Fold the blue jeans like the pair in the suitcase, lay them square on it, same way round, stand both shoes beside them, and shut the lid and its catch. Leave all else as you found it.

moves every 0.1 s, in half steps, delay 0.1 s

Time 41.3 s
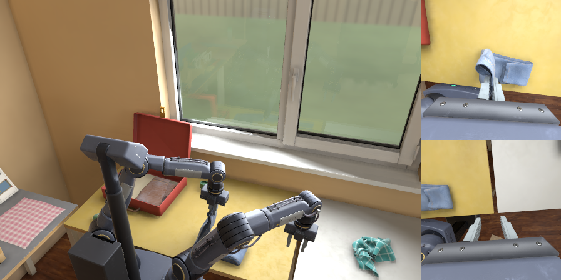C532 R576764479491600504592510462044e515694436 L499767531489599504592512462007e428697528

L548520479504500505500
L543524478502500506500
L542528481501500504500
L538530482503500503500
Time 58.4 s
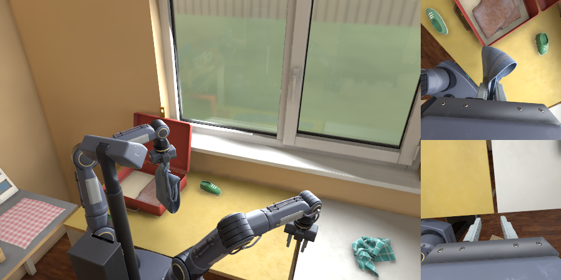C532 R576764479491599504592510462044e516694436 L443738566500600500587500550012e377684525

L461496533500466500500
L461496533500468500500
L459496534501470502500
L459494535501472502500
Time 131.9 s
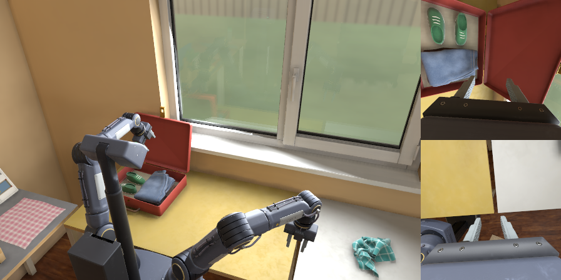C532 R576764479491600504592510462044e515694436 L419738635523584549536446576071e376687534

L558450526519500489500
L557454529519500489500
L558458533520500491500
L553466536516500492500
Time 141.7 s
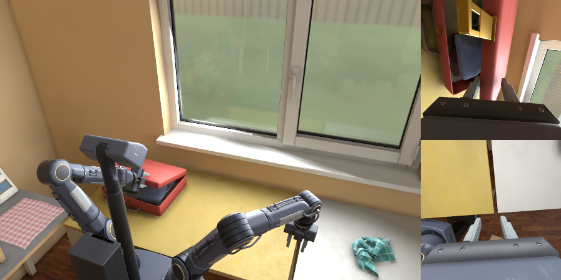C532 R576764479491600504592510462044e516694436 L416767592533563570527423557047e357684501

Le524494490
Le522494490
Le524494490
Le526494489
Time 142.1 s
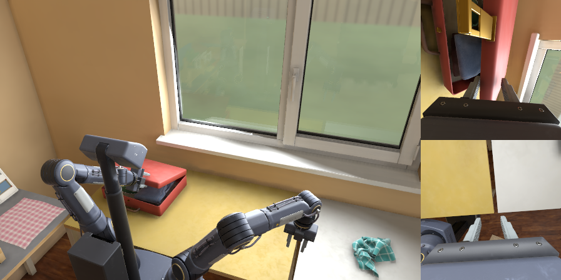C532 R576764479491600504592510462044e516694436 L416767592533563570527423557047e362683499

hold
Le523496492
hold
hold
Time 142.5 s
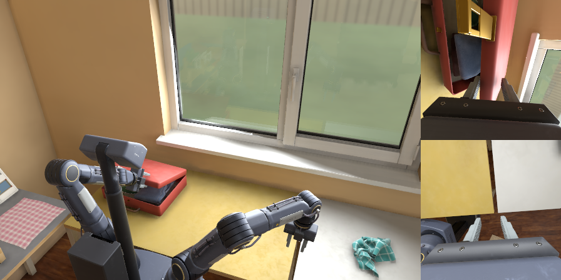C532 R576764479491600504592510462044e516694436 L416767592533563570527422557047e367682497

hold
hold
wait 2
L498500501
L496516495502500499500e548494492
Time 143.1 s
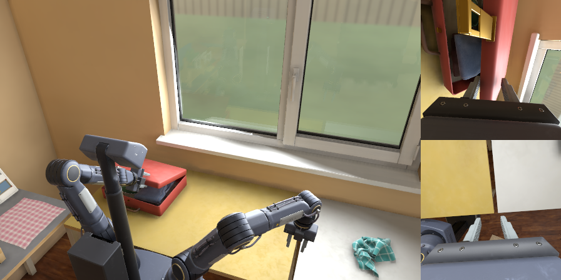C532 R576764479491599504592510462044e516694436 L416767592533563570527423557047e368682496

L492536488504500499503e587490493
L488546485506498498500e594490509
L490548484e578496523
L491544486502500499500
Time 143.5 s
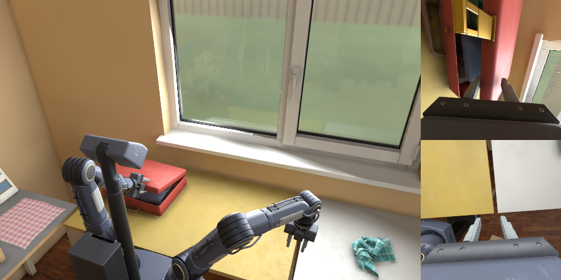C532 R576764479491600504592510462044e515694436 L415774589533561572526421555047e382680496

L492540488502500499500
L495532491
L495528493
L496522495
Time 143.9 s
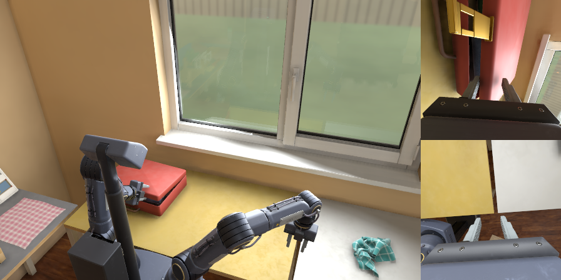C532 R576764479491600504592510462044e516694436 L414783587533560573526420554050e395680503

L496520495
L496510495
hold
hold
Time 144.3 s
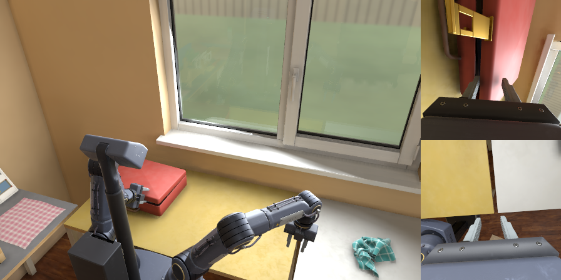C532 R576764479491599504592510462044e516694436 L414786587533560572526420555050e400681508

hold
L497502499
L497506497
L494506494
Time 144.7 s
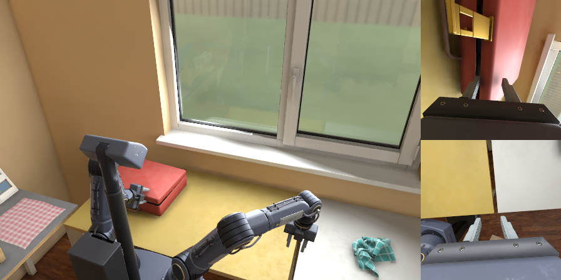C532 R576764479491599504592510462044e516694436 L413787586533560572526420555050e400682509

L495502493
L495502493
L495502493
L493500492
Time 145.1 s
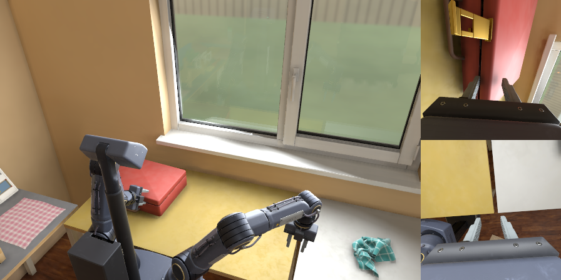C532 R576764479491599504592510462044e516694436 L413788585533560572526420555050e401682510

L493498492496500501500
L494494489492500503500
L494490489492500503500
L495482491489502504500
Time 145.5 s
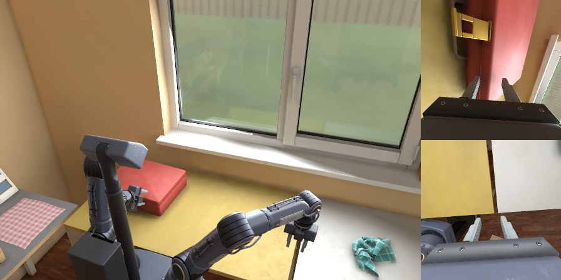C532 R576764479491599504592510462044e516694436 L412787583533563570527423557050e396681507

L495480493486500507500
L494488496
hold
hold
